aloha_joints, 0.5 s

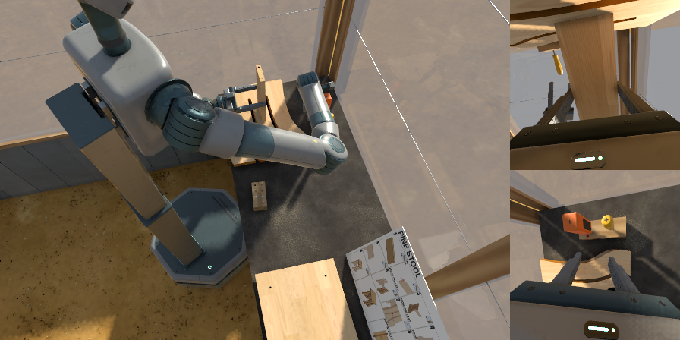R joints 52 33 -75 94 47 -70 103, 645 -147 927, 28 12 -95, -64 -72 -28, 66. L joints 10 30 -62 82 64 36 147, 565 85 894, 87 -50 3, 50 87 0, 100. Torso joints 932. Base. Camera -110 -730 2099, 29 39 -88, 75 -66 -5
[0.174, 0.515, -1.081, 1.426, 1.111, 0.633, 2.563, 0.78, 0.901, 0.576, -1.308, 1.636, 0.824, -1.226, 1.796, 0.52, 0.932, 0.000, 0.000, 0.000]

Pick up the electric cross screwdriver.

[0.173, 0.513, -1.084, 1.412, 1.121, 0.609, 2.556, 0.70, 1.046, 0.327, -1.514, 1.406, 0.504, -1.436, 1.746, 0.52, 0.931, 0.000, 0.000, 0.000]
